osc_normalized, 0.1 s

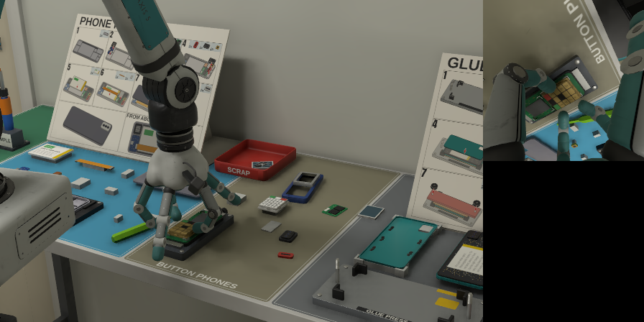R 380 -164 29, 0 0 -100, 20 98 0, 46, tips 0 -31 132, 113 -36 129, 19 25 133, -18 25 133, -111 -36 131. Base. Camera -682 -700 644, 86 34 -39, 35 -93 -4

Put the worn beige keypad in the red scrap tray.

[0.000, 0.000, 0.000, 0.000, 0.000, 0.000, 0.43, 0.000, 0.000, 0.000, 0.000, 0.000, 0.000, 0.000, 0.000, 0.000, 0.000, 0.000, 0.000, 0.000, 0.000, 0.000, 0.000, 0.000, 0.000]
